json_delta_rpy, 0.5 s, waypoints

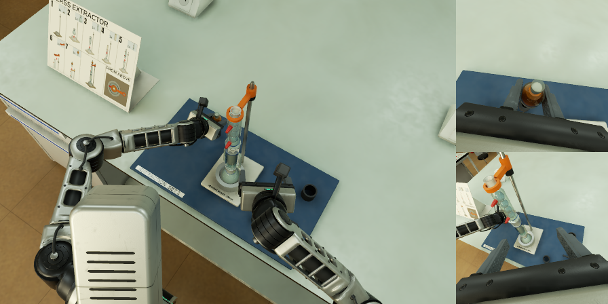R 454 -56 390, 69 39 -62, 49 -87 0, 90. L 696 221 100, 79 -8 -61, -10 -99 0, 34. Camera 81 -161 1193, 42 23 -88, 53 -85 3

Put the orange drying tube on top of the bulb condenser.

{"right": {"position": {"x": 0.0, "y": -0.1, "z": -0.3}}, "left": {"position": {"x": -50.1, "y": -30.2, "z": 182.0}, "rotation": {"roll": 0.2, "pitch": 0.0, "yaw": -3.9}, "grip": 0.26}}
